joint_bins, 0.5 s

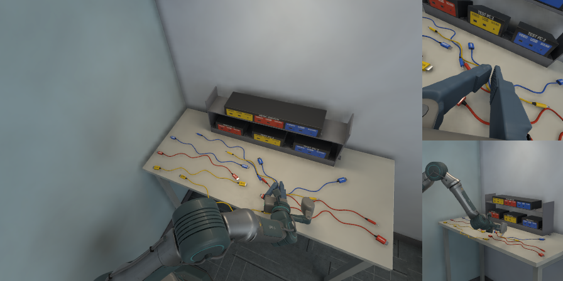R joints 48 44 105 -77 -54 -145, 613 -359 56, 90 18 -41, 19 -98 -1, 4. Torso joints 26. Base. Camera 128 -377 945, 54 34 -77, 38 -91 -13

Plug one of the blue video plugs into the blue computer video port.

120 141 102 105 113 145 58 128 128 128 128
